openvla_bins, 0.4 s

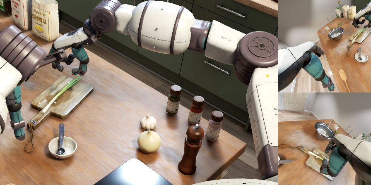R -230 -66 1342, -10 81 57, -94 -27 22, 15, tips 24 33 133, 26 83 136, 9 54 93. L -311 54 927, -10 81 58, 74 45 -50, 119, tips 22 14 152, 30 -130 154, 6 -130 154. Camera 904, 10 -81 -58

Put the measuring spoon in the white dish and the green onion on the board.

done
